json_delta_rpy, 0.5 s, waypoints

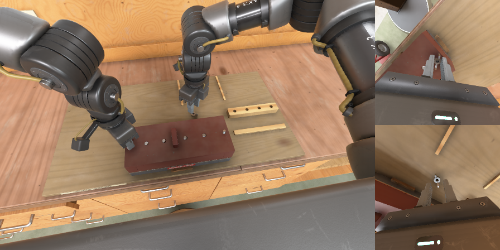R 516 -99 70, 0 0 -100, 71 -70 0, 29. L 373 125 121, 0 0 -100, 80 60 0, 17. Base. Head -9 57. Camera 120 -11 563, 54 -9 -84, -16 -99 0

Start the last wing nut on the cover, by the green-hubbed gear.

{"right": {"position": {"x": -2.5, "y": -0.3, "z": -34.5}}, "left": {"position": {"x": 0.1, "y": 0.0, "z": 0.0}, "grip": 0.00}}
